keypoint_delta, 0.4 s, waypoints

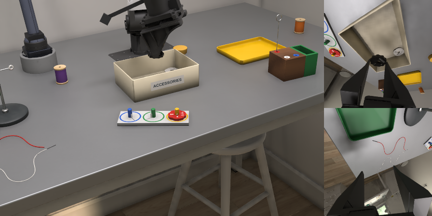R -505 371 715, 54 83 -15, 70 -35 62, 75. L -31 388 1018, 29 96 -3, 20 -3 98, 39. Camera 486, -2 47 88, 100 4 0

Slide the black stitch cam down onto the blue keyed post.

R500500500 L500494480493504466458504501
